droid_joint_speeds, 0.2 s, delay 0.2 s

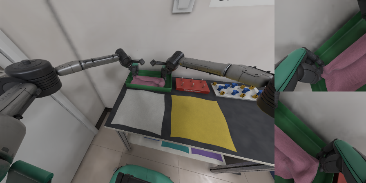R joints 100 12 -104 59 -113 50 -129, 703 -15 27, 0 -1 -100, 99 15 0, 0, tips 16 60 115, 24 48 124, 4 30 115, -10 43 56, -22 42 51. L joints 95 39 -94 74 65 -49 39, 697 189 30, 0 0 -100, -99 12 0, 0, tips 16 -51 118, 25 -55 126, 4 -30 114, -10 -43 56, -22 -42 51. Torso joints 180. Base. Head 14 35. Camera 174 22 444, 65 20 -73, 24 -97 -5

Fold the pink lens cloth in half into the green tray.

[0.00, 0.06, -0.06, 0.14, -0.26, -0.13, 0.28, 1.00, 0.000, 0.000, 0.000, 0.000, 0.000, 0.000, 0.000, 0.000, 0.000, 0.000, 0.000, 0.000, 0.000, 0.000, 0.000, -0.05, 0.06, 0.00, 0.08, -0.26, 0.18, 0.19, 1.00, 0.000, 0.000, 0.000, 0.000, 0.000, 0.000, 0.000, 0.000, 0.000, 0.000, 0.000, 0.000, 0.000, 0.000, 0.000, 0.000, 0.000, 0.000, 0.00, 0.00, 0.00]
